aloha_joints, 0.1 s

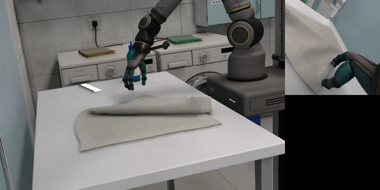R joints 50 14 31 123 47 30 -92, 454 -50 54, 0 -1 -100, 84 54 0, 50, tips 13 8 104, 18 70 105, 4 71 105. Torso joints 538. Camera 722 1164 374, -22 -94 -28, -96 25 -10
[0.867, 0.247, 0.541, 2.138, 0.814, 0.529, -1.602, 0.62, 0.013, 0.008, 0.104, 0.018, 0.070, 0.105, 0.004, 0.071, 0.105, 0.538]

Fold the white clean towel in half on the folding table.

[0.873, 0.299, 0.552, 2.148, 0.840, 0.483, -1.664, 0.62, 0.013, 0.008, 0.104, 0.018, 0.070, 0.105, 0.004, 0.071, 0.105, 0.538]
